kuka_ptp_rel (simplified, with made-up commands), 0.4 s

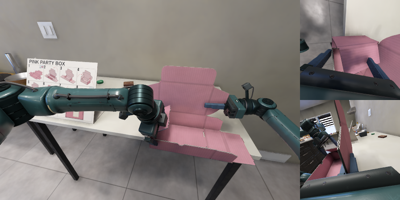R joints 41 48 -27 71 138 -77 -80, 543 -252 913, 19 98 -6, 98 -20 -1, 2. L joints 92 21 -90 111 67 -74 163, 449 -37 874, 41 -27 -87, 82 -29 48, 110. Torso joints 266. Base. Camera 117 0 1214, 84 -1 -54, -1 -100 0

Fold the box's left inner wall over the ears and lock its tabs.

R: PTP_REL {A1 0.00, A2 0.02, A3 0.00, A4 0.06, A5 -0.01, A6 0.04, A7 0.04}
R: GRIP(0.0)
L: PTP_REL {A1 1.59, A2 -8.79, A3 -0.27, A4 -14.17, A5 11.92, A6 -8.70, A7 -9.69}
